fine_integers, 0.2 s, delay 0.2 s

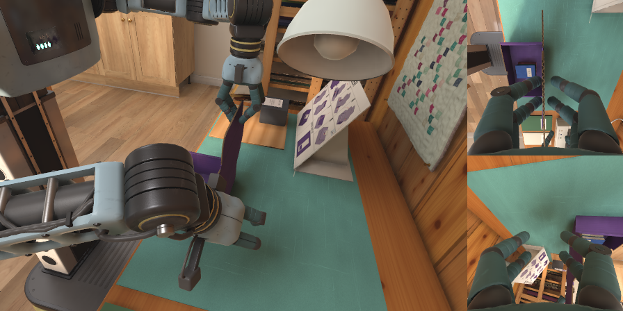R 563 -215 890, 26 52 -81, -96 15 -22, 45, tips 18 -31 131, 19 31 131, -19 31 131, -19 -31 131. L 510 39 969, 0 0 -100, 100 -1 0, 12, tips 18 16 130, 19 -13 129, -19 -12 129, -19 12 129. Base. Camera 601 -494 1246, -14 79 -59, 97 22 7
56293,-21493,88954,-17221,18739,2876,4517,1829,-3077,13115,1857,3060,13100,-1857,3099,13127,-1857,-3087,13094,51045,3890,96894,-22361,-22042,9,1198,1849,1564,12973,1857,-1255,12888,-1857,-1202,12903,-1857,1164,12910,0,0,0

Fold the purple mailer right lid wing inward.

56158,-18838,88731,-17210,18745,2868,4539,1830,-3091,13118,1857,3106,13103,-1857,3121,13092,-1857,-3174,13126,51040,3916,96710,-22357,-22063,6,622,1848,1159,13097,1857,-927,13077,-1857,-897,13093,-1857,861,13101,-1,-1,0
